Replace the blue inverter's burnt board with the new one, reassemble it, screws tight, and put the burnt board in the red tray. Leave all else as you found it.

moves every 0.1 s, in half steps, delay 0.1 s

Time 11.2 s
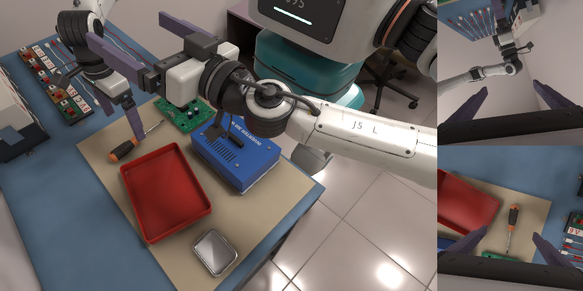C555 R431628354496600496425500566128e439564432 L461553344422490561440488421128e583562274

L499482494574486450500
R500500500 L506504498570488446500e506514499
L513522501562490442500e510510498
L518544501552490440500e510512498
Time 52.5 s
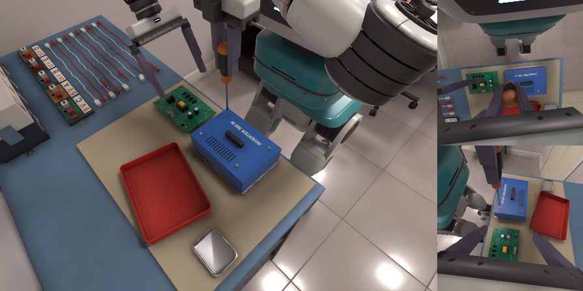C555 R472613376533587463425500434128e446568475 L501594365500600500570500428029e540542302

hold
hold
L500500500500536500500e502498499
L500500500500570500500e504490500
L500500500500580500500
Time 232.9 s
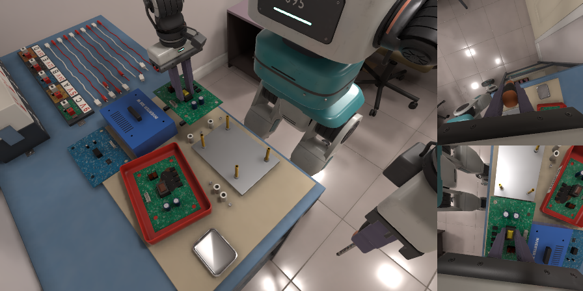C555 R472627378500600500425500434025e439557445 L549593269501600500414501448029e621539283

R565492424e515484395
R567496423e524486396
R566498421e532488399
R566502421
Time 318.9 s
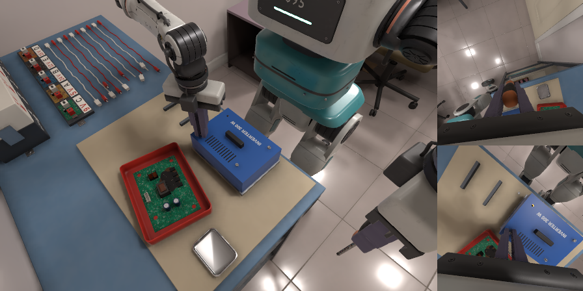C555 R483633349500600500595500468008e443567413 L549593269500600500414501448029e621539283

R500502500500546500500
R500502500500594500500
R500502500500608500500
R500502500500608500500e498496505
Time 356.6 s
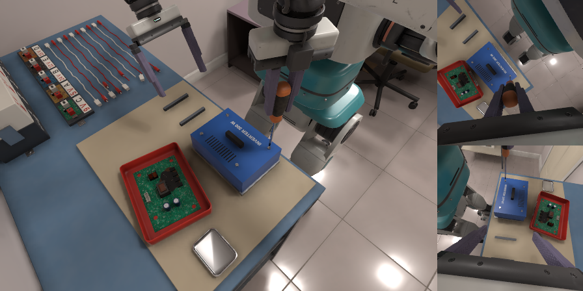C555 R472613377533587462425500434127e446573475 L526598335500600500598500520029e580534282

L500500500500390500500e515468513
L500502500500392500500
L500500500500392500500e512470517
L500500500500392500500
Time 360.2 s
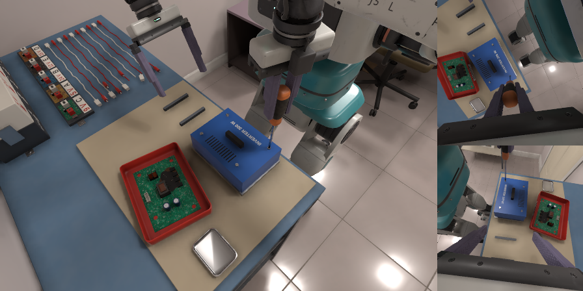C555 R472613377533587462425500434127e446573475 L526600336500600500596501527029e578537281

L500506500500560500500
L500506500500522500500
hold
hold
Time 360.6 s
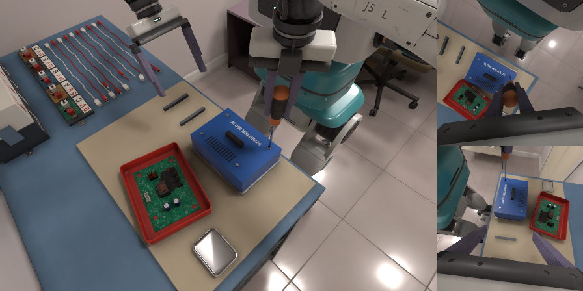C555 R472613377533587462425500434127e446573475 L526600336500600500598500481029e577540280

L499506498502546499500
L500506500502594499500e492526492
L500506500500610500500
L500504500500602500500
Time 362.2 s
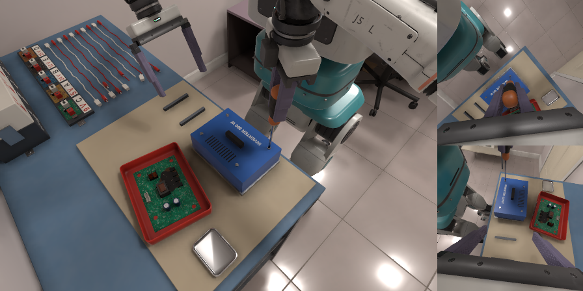C555 R472613377533587462425500434127e446573475 L526600335500600500514500401029e573548279

L500500500500486500500
L500478500
L497456497500494500500
L474466485500484500500
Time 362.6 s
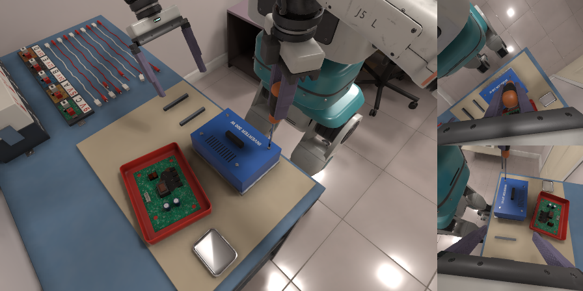C555 R472613377533587462425500434127e446573475 L526597335500600500521500402029e573547279

L448488470500470500500
L436498463500462500500e483498505
L436498463500462500500e482492508
L438498464499464503500e480494509
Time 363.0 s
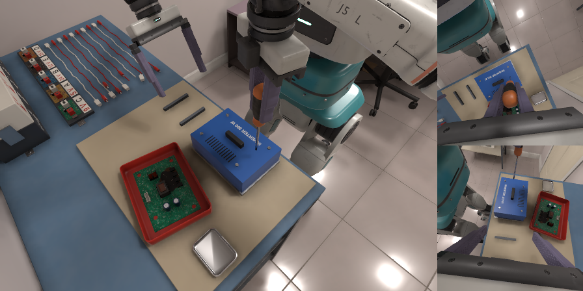C555 R472613377533587462425500434127e446573475 L515594329501600501543500410029e570545281

L442498466499458503500e479492511
L463500479500432500500
L488498492498406501500
L500498500499394503500e511478504
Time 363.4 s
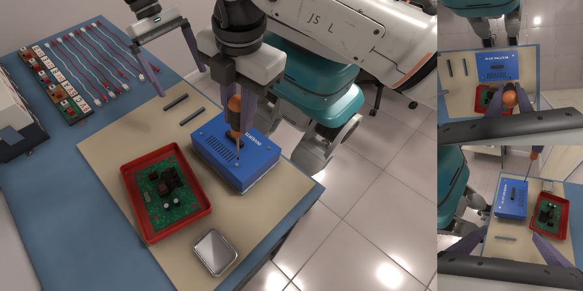C555 R472613377533587462425500434127e446573475 L505594323501600501578500438029e566544283

L501500502501392502500
L500500500500392500500
L500500500500392500500e508474508
L500498500500392500500
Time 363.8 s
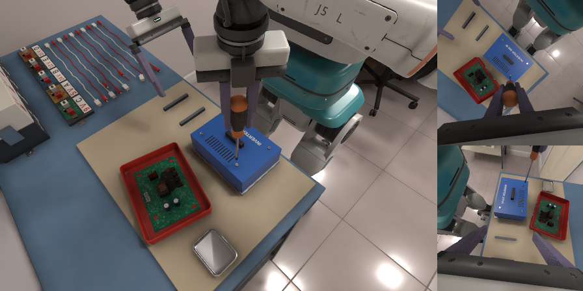C555 R472613377533587462425500434127e446573475 L505594323499600500599501516029e568539284

L502498499500392500500
L500500500502392499500e508476509
L500500500502392499500
L500498500500392500500e509474511
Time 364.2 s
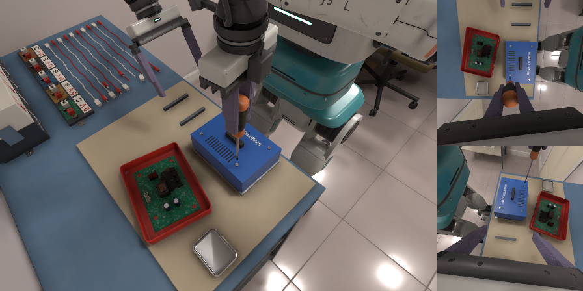C555 R472613377533587462425500434127e446573475 L505594323500600500555500584029e570534285

L500500500500392500500
L501500502500392500500e508472514
L500500500500392500500
L500498500500392500500
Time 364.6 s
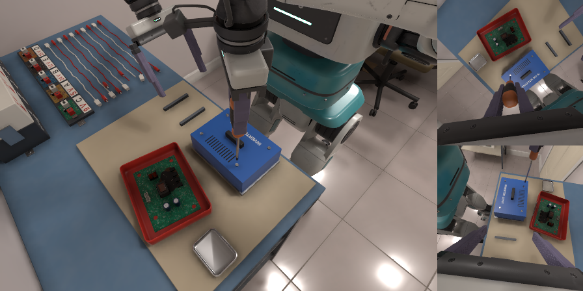C555 R472613377533587462425500434127e446573475 L505594323500600500475500597029e572528288

L500498500500400500500e507472517
L500500500500438500500
L500500500501478502500
L500500500
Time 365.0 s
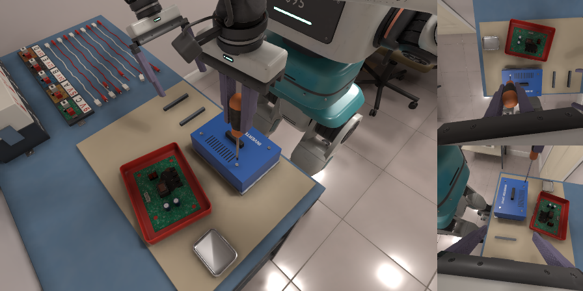C555 R472613377533587462425500434127e446573475 L505594323500600499425500567029e573523291

L500498500500500500500
hold
hold
hold
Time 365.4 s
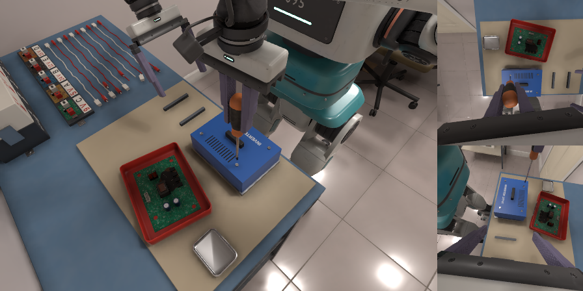C555 R472613377533587462425500434127e446573475 L505594323500600500425500566029e573523291

L500500500500474500500
L500500500500446500500
L500500500500436500500e504482514
L500502500500438500500
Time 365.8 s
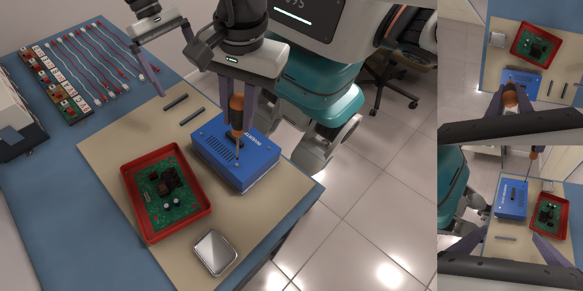C555 R472613377533587462425500434127e446573475 L505594323500600500410500544029e573522292

L501518502500448500500
L500534500500462500500
L502532499500480500500
L500520500500502500500
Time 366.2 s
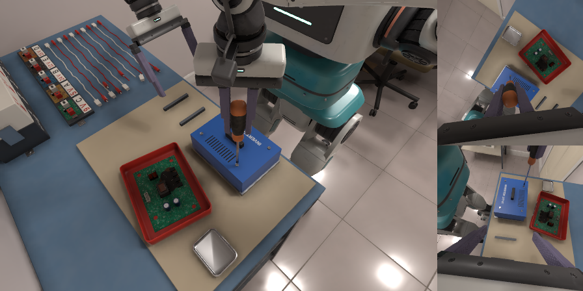C555 R472613377533587462425500434127e446573475 L505599323501600500401501510029e573520294

L500510500500546500500e497510493
L500508500500588500500e495522485
L502508499500606500500e496530480
L502508499501610497500e494532481
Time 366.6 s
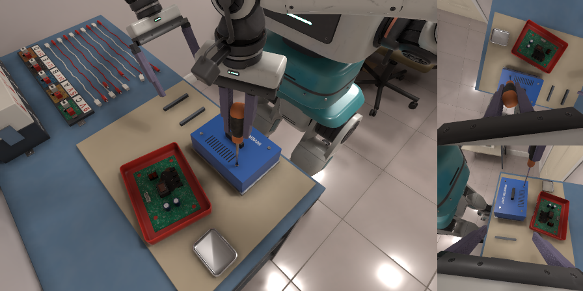C555 R472613377533587462425500434127e446573475 L505600323500600499414500551029e573522292

L500508500499612498500e492532482
L500508500500612500500e494532481
L501508497502610499500e495532483
L499508498502610499500e494530485
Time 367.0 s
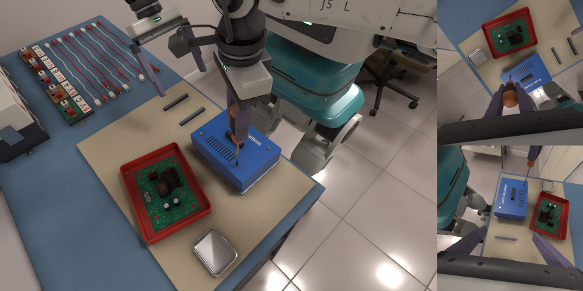C555 R472613377533587462425500434127e446573475 L505600323499600499470501596029e571528288

L500508500500612500500e494530485
L500508500500612500500e494530485
L500508500500612500500e494528487
L500508500500610500500e495528489
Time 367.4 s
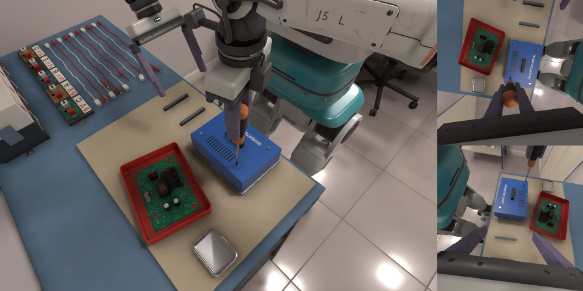C555 R472613377533587462425500434127e446573475 L505600323499600499560501580029e570534285

L500508500500610500500e493528490
L499510498502612499500e495528489
L499510498502612499500e494526492
L502506499500610500500e496528491
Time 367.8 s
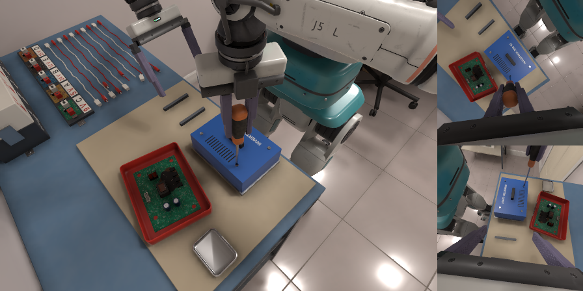C555 R472613377533587462425500434127e446573475 L505600323499600500598501519029e569539283

L502508499500610500500
L500508500500612500500e493524494
L500508500499612498500e494518496
L500508500499610498500e492520497
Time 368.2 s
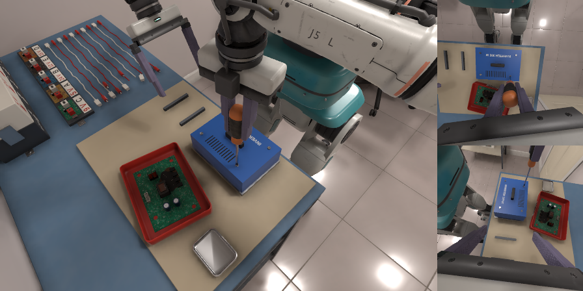C555 R472613377533587462425500434127e446573475 L505600323499600500573500432029e567544282

L502508499502610499500e494522496
L502504499502602499500
L500494500502560499500
L500482500500506500500
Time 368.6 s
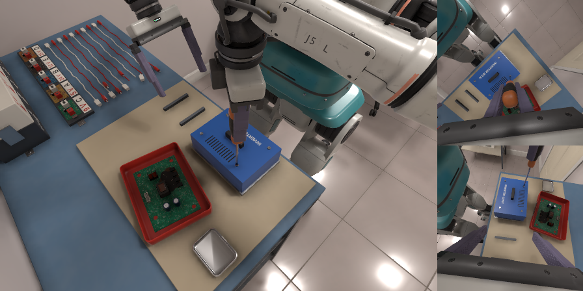C555 R472613377533587462425500434127e446573475 L505600323500600500507500400029e566548281

L500482500500450500500
L500492500500410500500e506478504
L500500500500394500500e509474505
L500500500500392500500
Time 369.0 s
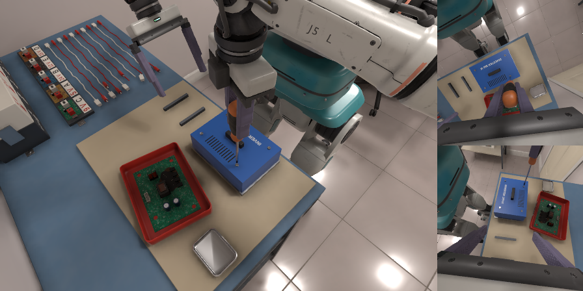C555 R472613377533587462425500434127e446573475 L505597323500600500550500413029e566545282

L500500500500392500500
L500500500500392500500e509478505
L500500500500392500500
L500500500500392500500
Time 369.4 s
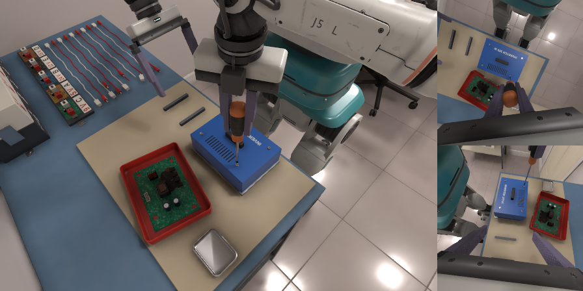C555 R472613377533587462425500434127e446573475 L505598323500600500598500479029e568541283

L500500500500392500500e508476508
L500500500500392500500
L500500500500390500500e508474509
L500502500500390500500
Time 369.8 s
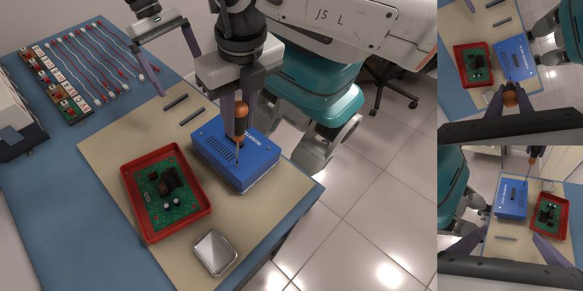C555 R472613377533587462425500434127e446573475 L505598323500600500581500558029e569536285

L500500500500392500500
L500500500500392500500e509474511
L500500500501392502500
L500500500500392500500
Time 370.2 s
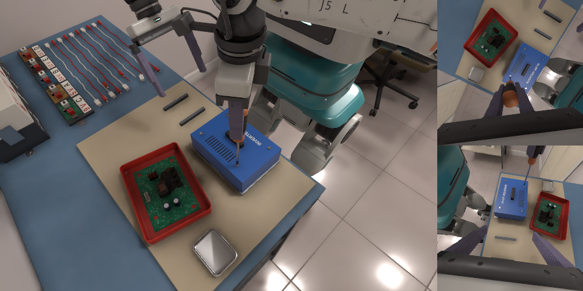C555 R472613377533587462425500434127e446573475 L505598323500600499511501599029e571530287

L500500500500392500500e505472515
L500500500500390500500
L501500502500390500500e508470518
L500500500501392502500
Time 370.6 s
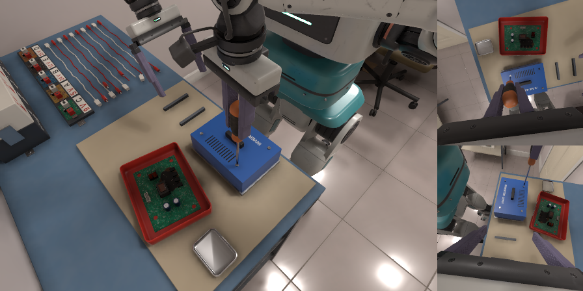C555 R472613377533587462425500434127e446573475 L505598323500600499433501575029e572525290

L500500500501392502500e507470521
L500500500500400500500
L500500500500438500500
L500500500500478500500
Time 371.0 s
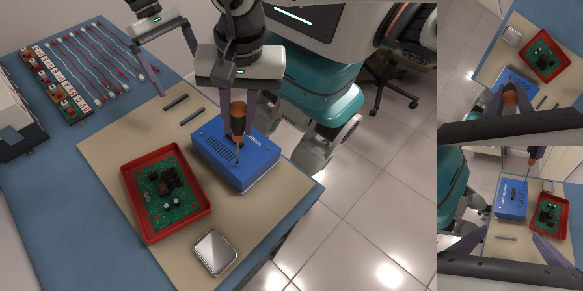C555 R472613377533587462425500434127e446573475 L505598323500600500400500508029e573518295

hold
hold
L500508500500492500500
L500516500500490500500
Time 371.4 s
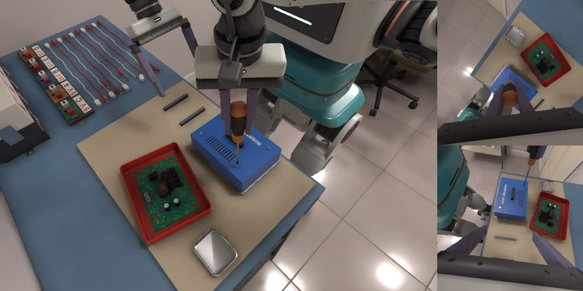C555 R472613377533587462425500434127e446573475 L505599323500600500400500503029e573518295

L500512500500534500500e497510493
L500506500500584500500e497522484
L500506500500606500500
L500506500502610499500e494532476
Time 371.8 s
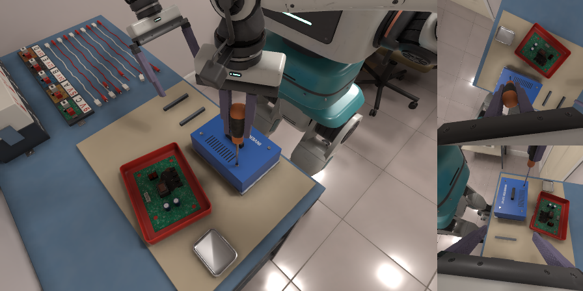C555 R472613377533587462425500434127e446573475 L505600323500600499408500539029e573520294

L500506500502610499500
L500506500500610500500
L500506500500610500500e496530482
L502506499502610499500
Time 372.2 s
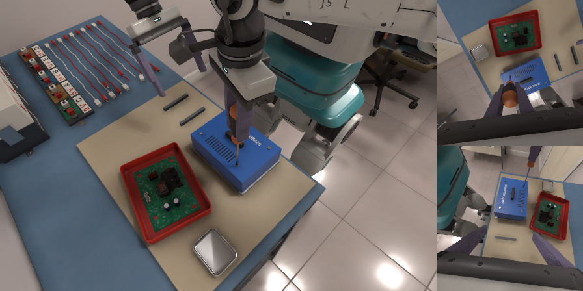C555 R472613377533587462425500434127e446573475 L505600323500600499467501594029e571527289

L500506500502610499500e495528485
L500506500500612500500
L500506500500612500500
L500506500500610500500e495528489
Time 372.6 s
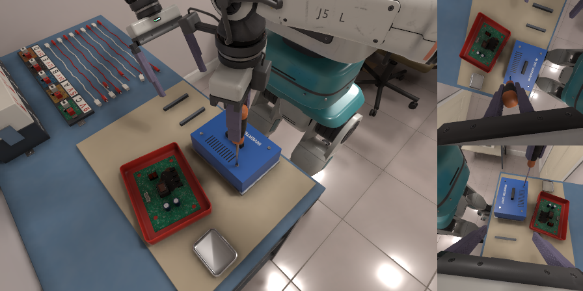C555 R472613377533587462425500434127e446573475 L505600323499600499549501587029e570532286

L500506500502610499500
L500506500502610499500e495528489
L502506499502610499500
L502506499500610500500e496524491
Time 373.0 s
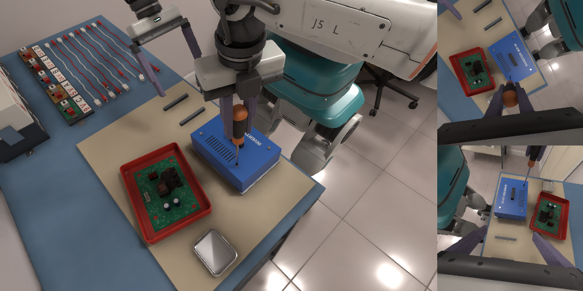C555 R472613377533587462425500434127e446573475 L505600323500600500597500523029e569538284

L500506500500612500500
L500506500500612500500e495522493
L500506500502610499500
L500506500502610499500e497524493
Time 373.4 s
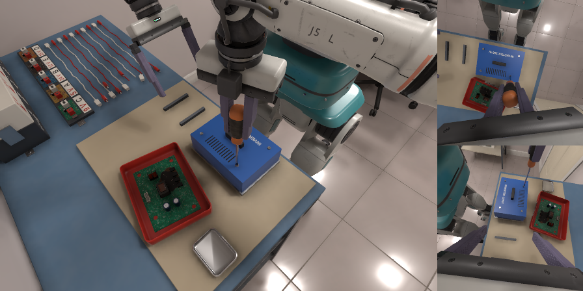C555 R472613377533587462425500434127e446573475 L505600323500600500587500451029e568542282

L500506500500610500500
L500504500500602500500
L500492500502558499500e499506498
L500482500502506499500e503486503
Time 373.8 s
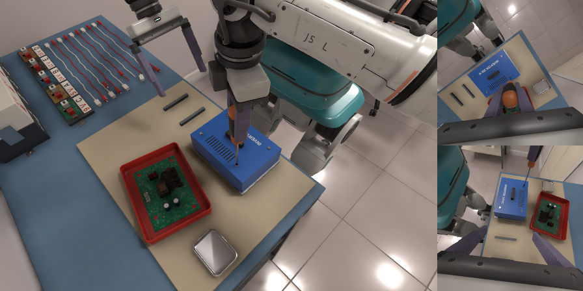C555 R472613377533587462425500434127e446573475 L505600323500600500521500402029e566547282

L502482499500452500500e506480504
L500492500500410500500e506482504
L500500500500394500500e508480503
L499500498500392500500
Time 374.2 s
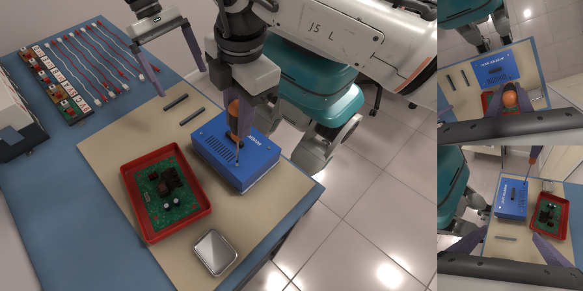C555 R472613377533587462425500434127e446573475 L505598323500600501561500421029e567544282

L500500500500392500500
L500500500500392500500e508478508
L500500500500392500500
L500500500500390500500e508476508
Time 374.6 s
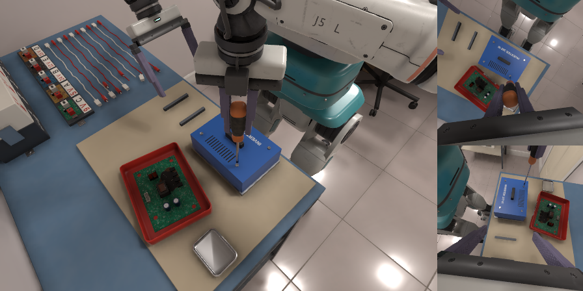C555 R472613377533587462425500434127e446573475 L505598323500600500600500492029e569539283

L500500500500390500500
L500500500500392500500e507474510
L501502502500392500500
L500500500500392500500e506474513
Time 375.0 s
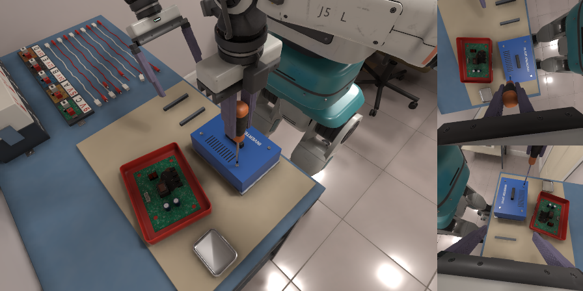C555 R472613377533587462425500434127e446573475 L505598323500600500572500569029e570534285

L500500500500392500500
L500500500500392500500e506474513
L500500500500392500500
L500500500500390500500e507472517
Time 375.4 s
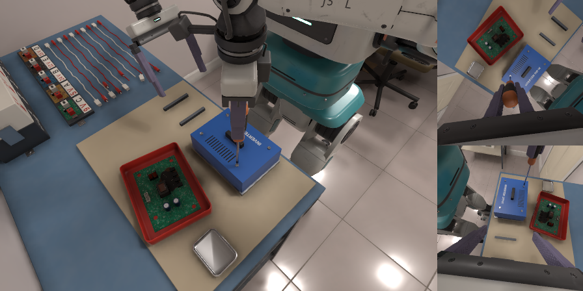C555 R472613377533587462425500434127e446573475 L505598323500600499498501600029e571528288

L500500500500390500500
L500500500501392502500e508472518
L500500500501392502500
L500500500500392500500e505470522
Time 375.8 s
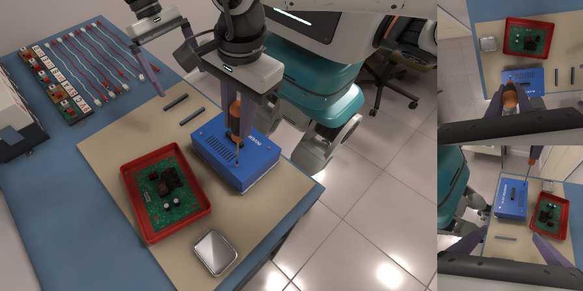C555 R472613377533587462425500434127e446573475 L505598323500600499424500565029e573522292

L500502500502392499500
L500500500500398500500e504472524
L500500500500438500500
L500498500500480500500
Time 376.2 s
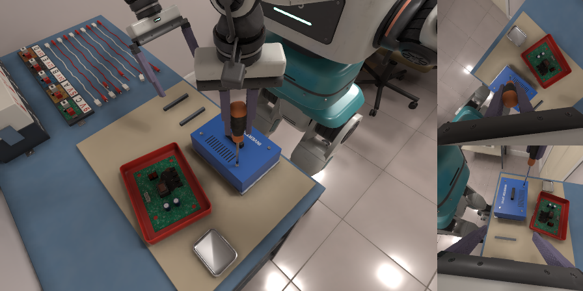C555 R472613377533587462425500434127e446573475 L505599323501600500400501494029e574516297

hold
hold
L500510500500490500500
L500518500
